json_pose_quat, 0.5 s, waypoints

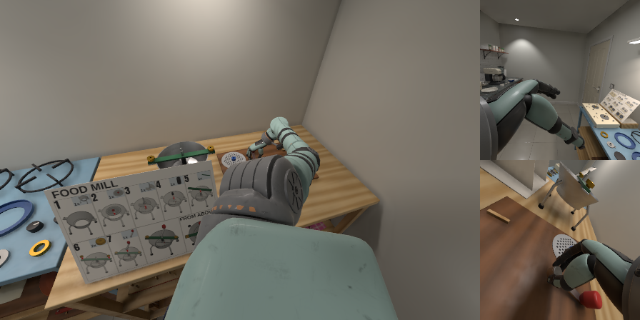R 39 -709 42, -2 10 -99, 99 14 0, 14, tips 13 24 104, 18 50 105, 3 50 105. L 388 248 586, 70 -47 -54, -67 -69 -27, 81, tips 13 10 103, 18 -89 104, 3 -89 105. Base. Head -80 43. Camera 20 -83 630, 10 -72 -69, -98 -17 3
{"right": {"position": [0.039, -0.709, 0.042], "rotation": [0.040, -0.653, -0.755, -0.033], "gripper": 0.014, "thumb": [0.013, 0.024, 0.104], "index": [0.018, 0.050, 0.105], "middle": [0.003, 0.050, 0.105]}, "left": {"position": [0.388, 0.248, 0.586], "rotation": [0.062, 0.787, -0.391, 0.473], "gripper": 0.081, "thumb": [0.013, 0.010, 0.103], "index": [0.018, -0.089, 0.104], "middle": [0.003, -0.089, 0.105]}, "base": [0.000, 0.000, 0.000], "head": [-1.397, 0.754]}

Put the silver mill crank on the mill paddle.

{"right": {"position": [0.080, -0.688, 0.127], "rotation": [0.036, -0.654, -0.755, -0.033], "gripper": 0.000, "thumb": [0.015, 0.043, 0.098], "index": [0.017, 0.038, 0.100], "middle": [0.004, 0.044, 0.102]}, "left": {"position": [0.388, 0.250, 0.586], "rotation": [0.062, 0.787, -0.391, 0.474]}, "base": [0.001, 0.000, 0.000]}
